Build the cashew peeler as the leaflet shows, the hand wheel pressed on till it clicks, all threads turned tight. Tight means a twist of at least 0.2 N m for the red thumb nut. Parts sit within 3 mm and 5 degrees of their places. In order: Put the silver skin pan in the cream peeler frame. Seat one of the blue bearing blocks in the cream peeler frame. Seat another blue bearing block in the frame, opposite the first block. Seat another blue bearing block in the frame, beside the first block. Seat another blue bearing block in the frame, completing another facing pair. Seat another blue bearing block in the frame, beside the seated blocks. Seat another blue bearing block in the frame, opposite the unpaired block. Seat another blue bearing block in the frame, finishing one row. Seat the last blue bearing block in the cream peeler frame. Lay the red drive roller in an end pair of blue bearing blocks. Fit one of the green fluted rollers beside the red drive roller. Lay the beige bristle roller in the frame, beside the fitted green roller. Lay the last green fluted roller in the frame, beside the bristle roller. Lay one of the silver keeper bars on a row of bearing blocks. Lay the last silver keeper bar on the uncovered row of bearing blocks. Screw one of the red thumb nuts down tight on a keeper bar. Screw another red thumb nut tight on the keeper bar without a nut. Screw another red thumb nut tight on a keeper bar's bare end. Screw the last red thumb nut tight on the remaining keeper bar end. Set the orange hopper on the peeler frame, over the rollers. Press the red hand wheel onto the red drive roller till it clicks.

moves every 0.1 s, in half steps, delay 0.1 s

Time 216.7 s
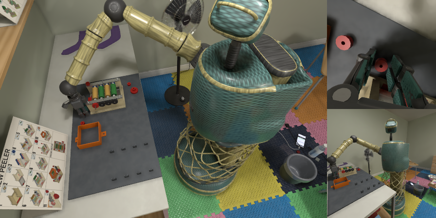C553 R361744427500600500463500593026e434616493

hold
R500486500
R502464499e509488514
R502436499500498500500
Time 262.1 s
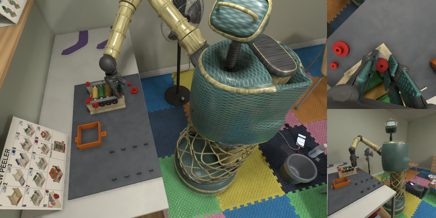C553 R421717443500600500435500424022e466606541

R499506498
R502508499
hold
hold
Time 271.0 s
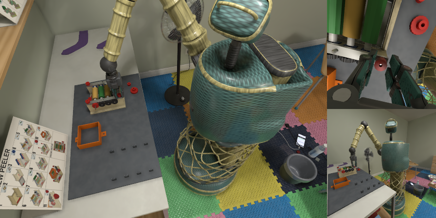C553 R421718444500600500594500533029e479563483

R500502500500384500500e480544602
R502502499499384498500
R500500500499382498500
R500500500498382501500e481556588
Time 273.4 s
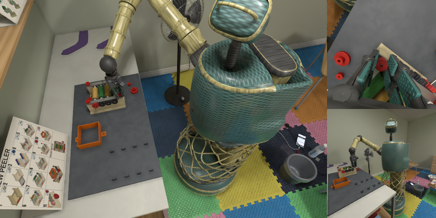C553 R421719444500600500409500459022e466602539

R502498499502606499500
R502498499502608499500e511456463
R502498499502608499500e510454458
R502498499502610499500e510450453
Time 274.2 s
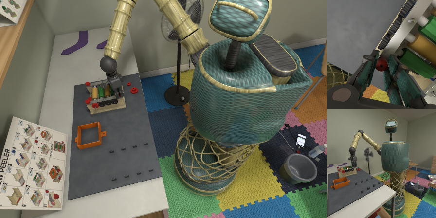C553 R421719444499600499459500591022e471584522

R502498499500616497500e516446419
R502498499500618497500e517448414
R502498499502618499500e519450407
R502498499502616499500
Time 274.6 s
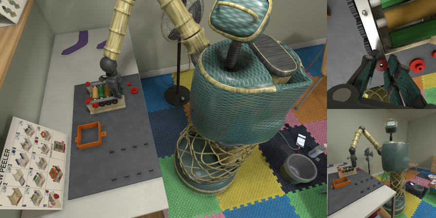C553 R421719444499600499544501590022e475572504

R502498499503616497500e520460398
R502496499503618497500
R502496499503618497500e517472398
R502496499503616497500
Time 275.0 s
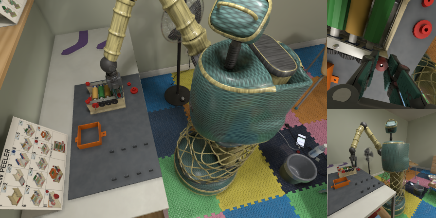C553 R421719444499600499598501521022e479563483

R502496499502602499500
R500496500502558499500
hold
hold
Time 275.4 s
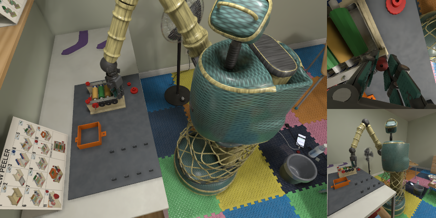C553 R421719444499600500588500453022e482560466

R502496499500448500510e494506546
R502496499500398500508
R503496500500382500500e483520599
R502498499500382500500
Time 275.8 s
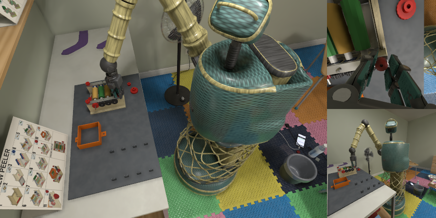C553 R421719444500600500599500488032e481561474

R499502498499382498500e480534605
R499502498499382498500e478542606
R500500500498384501500e480548605
R500500500498384501500
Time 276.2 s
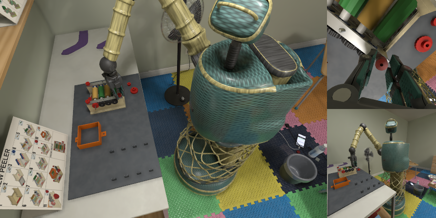C553 R421718444500600500571500571030e476568496

R502500499500382500500e480556592
R500500497500384500500
R500500500500386500500e483558576
R500500500500388500500
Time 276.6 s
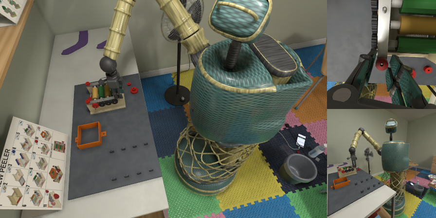C553 R421718443500600500489500599030e472579516

R500500500498390501500e485556561
R500500497498392501500
R502502499500394500500e487552547
R502502499500394500500
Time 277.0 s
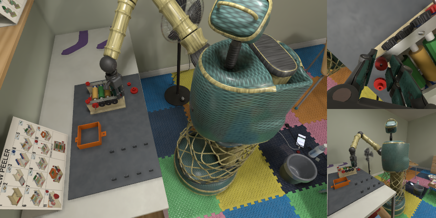C553 R421718444499600500413499549030e468594532

R500500500499394498500e492546538
R500498500500394500500
R499500498498394501500e491540530
R500500497500396500500
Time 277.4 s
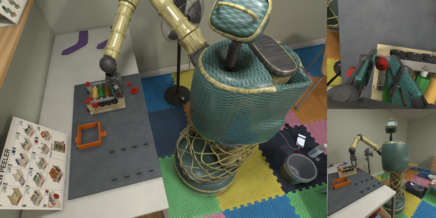C553 R421718444500600500402500480030e467601538

R500500500500406500500e492534522
R502500499500442500500
R502500499500480500500
hold
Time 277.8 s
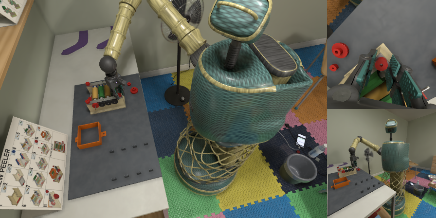C553 R421718444500600500434500425030e465608542

hold
R500500500500544500470
R500500500500588500500e507472484
R500498497500602500500
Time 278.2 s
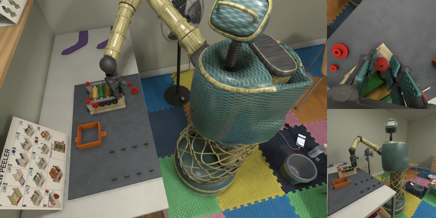C553 R421719444500600500425500433029e465607541

R502498499500604500500e509464477
R502498499500606500500
R502498499502608499500e509458467
R502496499502608499500
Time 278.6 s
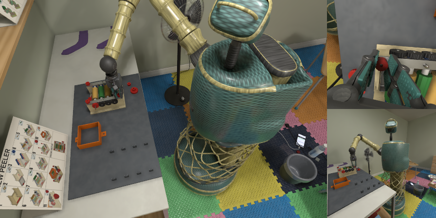C553 R421719444500600500400500507022e467599536

R502496499502606499500e510454458
R502496499502606499500
R502496499502610499500e512448446
R502496499502612499500
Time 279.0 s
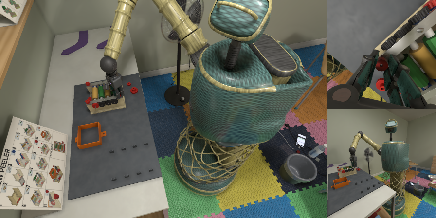C553 R421719444499600500437500577022e470588527

R502496499502614499500e515444430
R502496499502616499500
R502496499502618499500e520444414
R502496499502618499500
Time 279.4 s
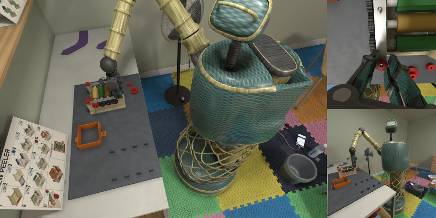C553 R421719444499600500529501596022e474573507

R502496499502616499500e519452404
R502496499502616499500
R500496500502618499500e520462398
R500496500503618497500
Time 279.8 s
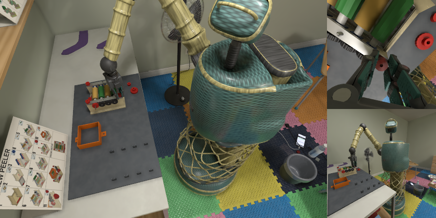C553 R421719444499600499593501536022e478564486

R500496500503616497500e518474399
R500496500502608499500
R500496500502568499500
hold
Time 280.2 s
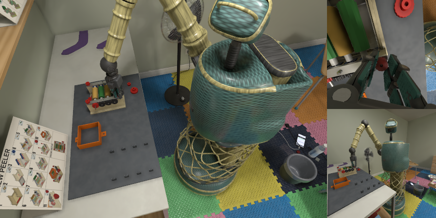C553 R421719444499600499592500462022e481560471

R500496500502502499500
hold
R500496500502492499510
R502496499502450499508e494506543
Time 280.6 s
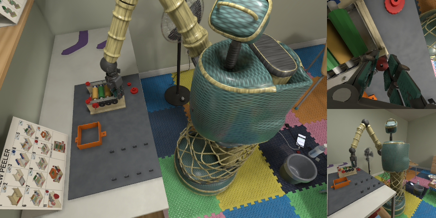C553 R421719444499600499588500453022e482560468

R502496499500404500500
R501500502500386500500e483522596
R501500502500382500500
R499500498500382500500
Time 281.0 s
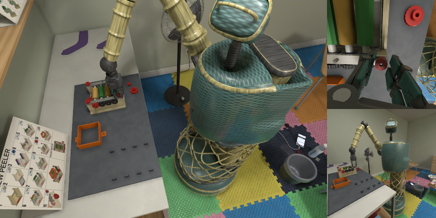C553 R421718444500600500599500511030e479563482

R502500499500384500500e479542600
R502502499500384500500
R500502500497384500500e479554597
R499500498499384498500e479560595
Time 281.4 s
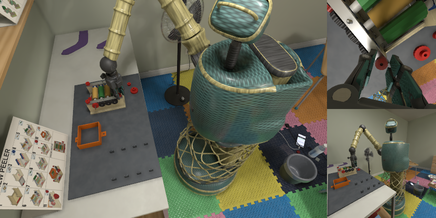C553 R421718444500600500553500585030e475571503

R500500500500384500500
R500500500498386501500e483558574
R502500499498388501500e483558568
R500500500500390500500e486556558
